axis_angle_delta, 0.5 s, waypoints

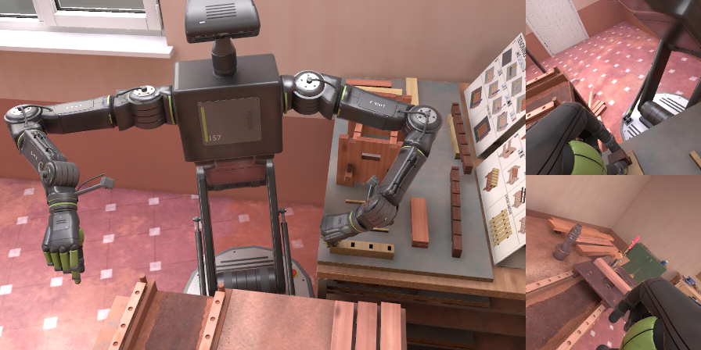R 492 -368 1041, 34 2 -94, 94 6 34, 17, tips 15 25 125, 15 69 126, 7 44 75, -10 40 66, -22 39 59. L 302 255 857, -27 8 -96, 30 96 0, 1, tips 15 -35 124, 16 -59 125, 6 -44 70, -10 -40 62, -21 -39 56. Base. Camera 1307 0 1972, -76 5 -65, 10 99 -4

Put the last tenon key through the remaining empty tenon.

right position: 0.0 0.0 0.0; gripper: 1.7; thumb: 0.0 0.0 0.0; index: -0.1 0.0 0.0; middle: 0.0 0.0 0.0; ring: 0.0 0.0 0.0; little: 0.0 0.0 0.0
left position: 0.0 0.0 3.8; gripper: 0.0; thumb: 0.1 -0.7 -0.2; index: 0.1 0.6 -0.3; middle: 0.0 0.0 -0.4; ring: 0.0 -0.1 -0.3; little: 0.0 -0.1 -0.3
base: 0.0 0.0 0.0
